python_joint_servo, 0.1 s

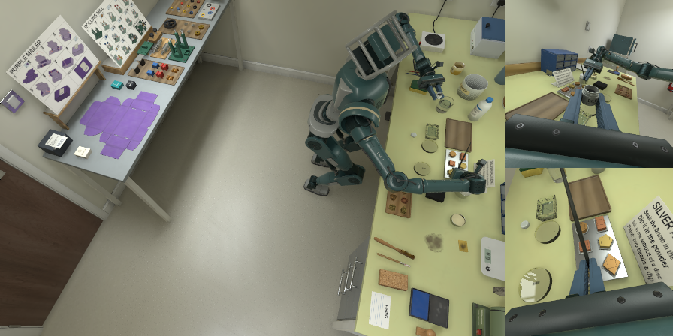R joints 71 48 -61 67 -64 86 106, 555 -243 866, 0 71 -70, 100 0 0, 4. L joints 88 75 -100 135 -137 -6 -142, 401 85 975, 43 -90 -6, -90 -43 0, 24. Torso joints 264. Base. Camera -57 -1132 2184, -22 42 -88, 94 32 -8
right.servo_j([1.235, 0.836, -1.059, 1.168, -1.114, 1.493, 1.848])
right.gripper.move(0.004)
left.servo_j([1.531, 1.304, -1.737, 2.357, -2.396, -0.100, -2.477])
left.gripper.move(0.024)
torso.move(0.264)
base.move(0.000, 0.000, 0.000)

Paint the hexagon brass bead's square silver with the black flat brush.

right.servo_j([1.208, 0.879, -1.053, 1.244, -1.106, 1.469, 1.871])
right.gripper.move(0.000)
left.servo_j([1.532, 1.304, -1.738, 2.356, -2.396, -0.101, -2.476])
left.gripper.move(0.000)
